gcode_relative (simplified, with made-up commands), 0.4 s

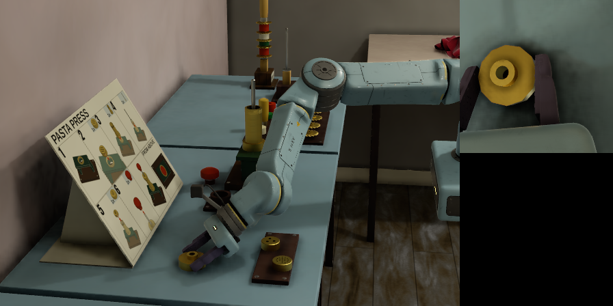R 680 463 16, 75 38 -53, 45 -89 0, 55. Camera 332 1792 727, 18 -92 -34, -98 -19 -2

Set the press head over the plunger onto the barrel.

G91 G1 X-0.1 Y-0.7 Z8.6 A0.0 B0.0 C0.0 S44.8
